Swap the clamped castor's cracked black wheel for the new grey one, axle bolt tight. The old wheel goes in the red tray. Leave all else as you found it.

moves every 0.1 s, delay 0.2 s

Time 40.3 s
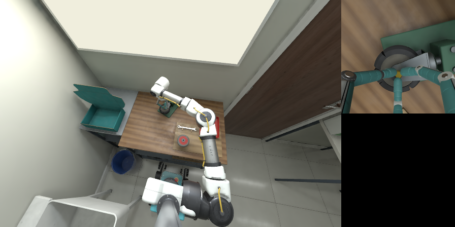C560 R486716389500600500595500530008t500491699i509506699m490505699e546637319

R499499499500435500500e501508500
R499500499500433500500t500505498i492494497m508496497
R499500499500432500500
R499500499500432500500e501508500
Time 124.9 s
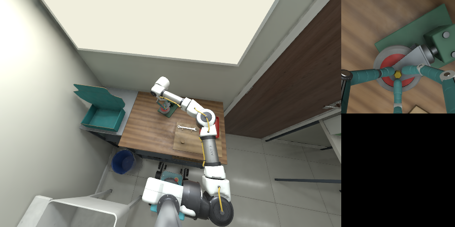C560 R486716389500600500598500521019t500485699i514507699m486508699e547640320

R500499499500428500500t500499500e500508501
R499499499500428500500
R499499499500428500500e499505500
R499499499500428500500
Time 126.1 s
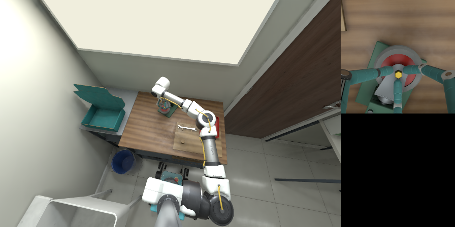C560 R486716390500600500413500549020t500483699i515508699m486508699e548645321

R499500498500428500500
R499499499501428500500
R499499499501428500500e498504501
R499499499500428500500
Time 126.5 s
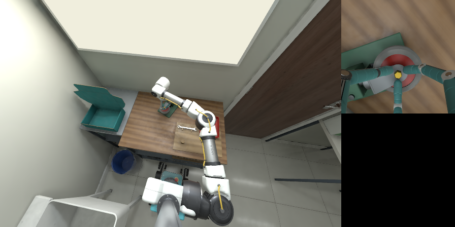C560 R486716389499600500405499468020t500483699i515508699m486508699e548646321

R499499499500428500500
R499499498500429500500e497502500
R499499499501436500500
R499499499501446500500
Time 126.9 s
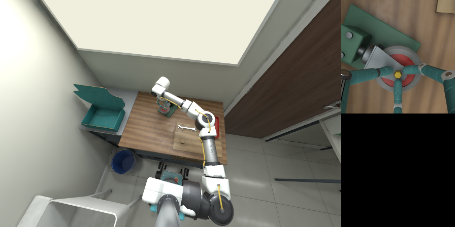C560 R486716389500600499460499408020t500484699i515508699m486508699e548647321

R499499499501459500500
R499499499500471500500
R500499499500483500500
hold
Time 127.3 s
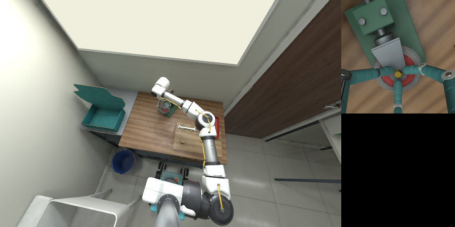C560 R486716390500600500513500401020t500484699i515508699m486508699e548648321

hold
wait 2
Rt500502500i498499500m502499500
Rt500504500i496498500m504498500
Rt500505500m504498500
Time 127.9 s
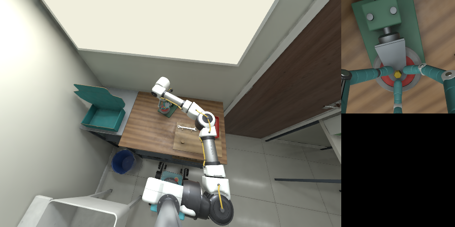C560 R486716390500600500519500402019t500484699i514508699m486508699e548648321

Rt500504500i496498500m504498500
Rt500499500i496498500m504498500
Rt500499500i496498500m500500499
Rt500505498i496498498m504498498
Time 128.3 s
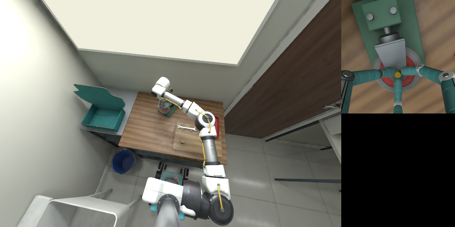C560 R486716390500600500519500402012t500487700i510506700m490506700e548648321

Rt500511496i489494495m512493495
R498499499500502499500t500513496i486492494m516491494
R499499498500513499500i486492494
R499499498500527500500m514491494e499497500
R499499499500545500500
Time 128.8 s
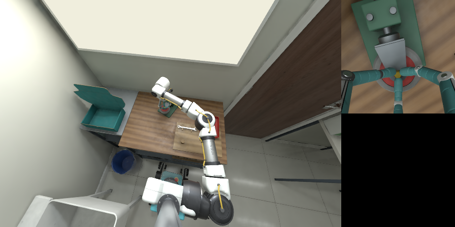C560 R486716390500600500515500401008t500489699i509505699m491506699e548648321

R499499499500559500500i485493494
R499499499500568500500e498498500
R499499499500571500500
R499499499500573500500t500513496i483492493m516490493
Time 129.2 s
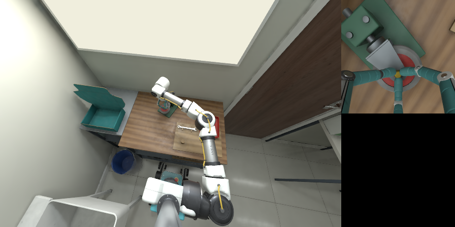C560 R486716389500600500456500410008t500489699i509505699m491506699e548647321

R499500499500573500500t500514495i481490492m518488492e498498500
R499500499500573500500t500515494i480489491m520488491
R499500499500573500500
R500501498499573500500t500511496i483492493m515490493e496498501
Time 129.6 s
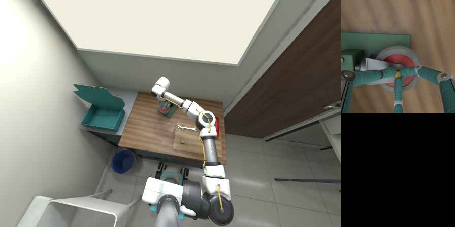C560 R486716389500600500404500473005t500491698i508504699m493505698e548646321

R500503499499573500500i487493494m514492494
R500503499499573500500t500510497i486492494m515491494
R500503498500573500500t500511496i485491493m516490493e498497501
R500503498500573500500i484490492m517490492
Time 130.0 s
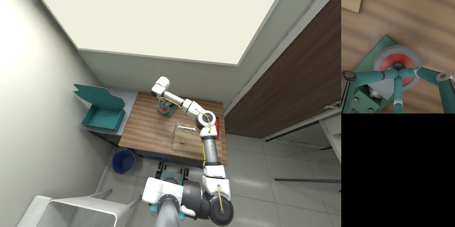C560 R486715390499600500416499555001t500494697i506504698m494504698e548645321

R500503498500573500500
R500502498499573500500e497498500
R500502498499572500500
R499502498499564500500
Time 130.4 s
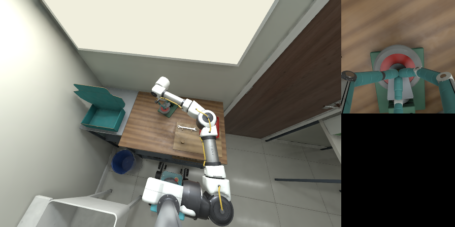C560 R486715390500600501486499599001t500494697i506504698m494504698e548643321

R499502498500554500500
R499503498500541500500e496497501
R499503499500530500500
R499503499499518500500
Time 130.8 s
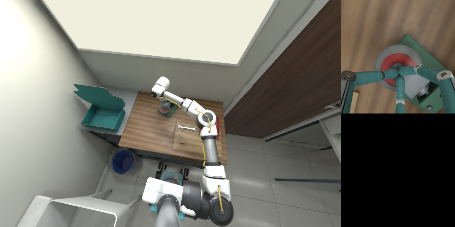C560 R486715390500600501550500587004t500493697i509502698m496508698e548642321

Ri480493492
Rt500506498i486496495m508489495
Rt500497501i496503499m497496499
Rt500490502i504507501m490500501
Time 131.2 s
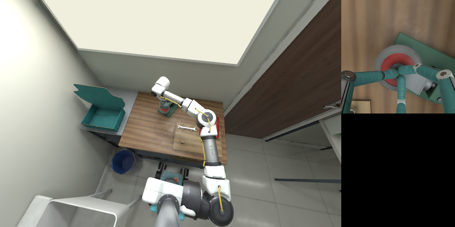C560 R486715390499600500563500578004t500494697i510501698m497509698e548641321

Rt500489503i506508502m488501502
Rt500489503i507508502m490502502
Rt500497501i503503501m496500501
Rt500501500
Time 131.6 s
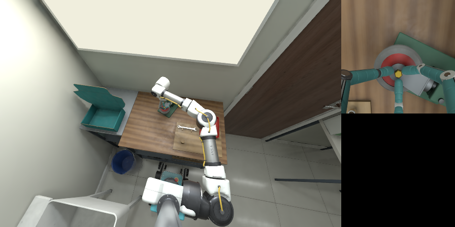C560 R486716389500600500563501578021t500482700i514508699m486509699e548641320

R499499499m501500500
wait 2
R499489499
R500479498500498500500
R503474495501492500500i500499500
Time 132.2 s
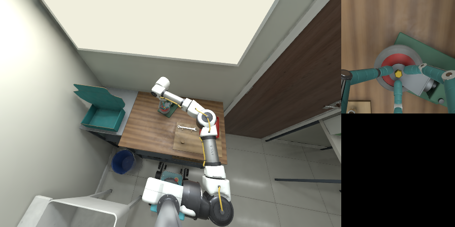C560 R486716389500600500563501578022t500483700i515510700m485508699e548641320

R507477491501482500500t500497500i502500500m498501500
R514485486500469499500t500493500i505502500m494503500
R521493482500457499500m495503500e531497498
R526498477500446500500e541501497
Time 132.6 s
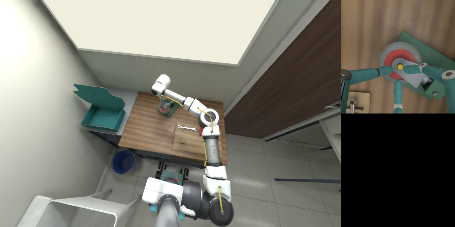C560 R488708387500600500548500588028t500480700i518510700m483510699e552637320

R529500474500439500500e547504494
R531501472499435500500e546507493
R531502472499433500500e544505491
R531502472499433500500
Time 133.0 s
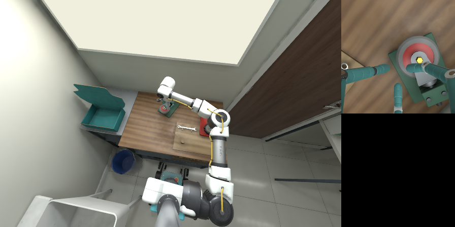C560 R499708378500600501474499596034t500476700i520511700m480511699e567638318

R531501471500433500500
R531501471500433499500
R531501472500432499500e538507486
R531501472499432499500
